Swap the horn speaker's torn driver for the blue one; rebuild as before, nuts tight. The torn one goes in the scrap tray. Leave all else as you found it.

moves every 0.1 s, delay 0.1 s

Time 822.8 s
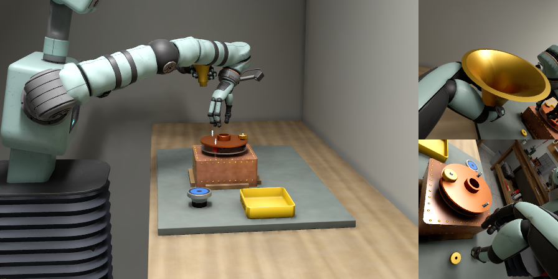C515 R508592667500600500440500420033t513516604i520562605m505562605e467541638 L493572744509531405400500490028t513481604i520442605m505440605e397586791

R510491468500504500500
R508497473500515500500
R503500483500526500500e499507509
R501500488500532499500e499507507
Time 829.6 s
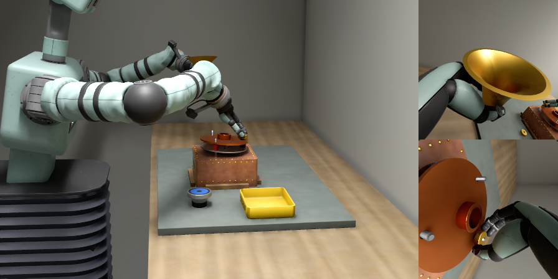C515 R520596640559580487507512599024t513521604i519558606m505556605e466558556 L493572744509531405400500490028t514482604i520442605m506440605e397586791

Ri501494500m500499500
Rt500501500i501498500m500499500
R500502496499499501500t502520494i499491497m500491496
Rt504536484i498483493m499483491
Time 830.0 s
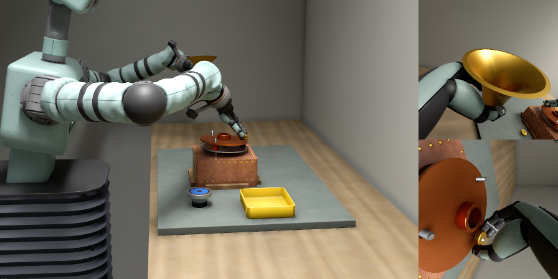C515 R520596641560579488506511599023t513520605i519556606m505555606e465558556 L493572744509531405400500490028t514482604i520442605m506441605e397586791

R499502497499499500500t506544474i497476489m498477487
hold
R499501497
R499502497499499501500
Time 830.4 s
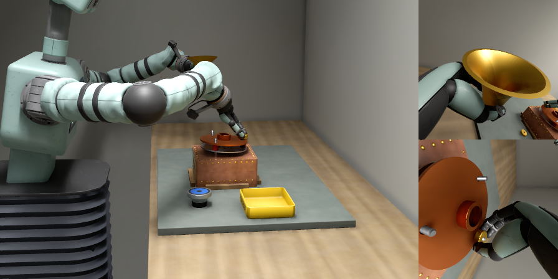C515 R520596640560579488504512599018t514524604i521554605m507554605e465558556 L493571744509531405400500490028t514482604i520442605m506441605e397586791

R499502497499498501500 Lt500487497m499506498
R499502497500495500500
R499502496500491500500
R499502496499489500500
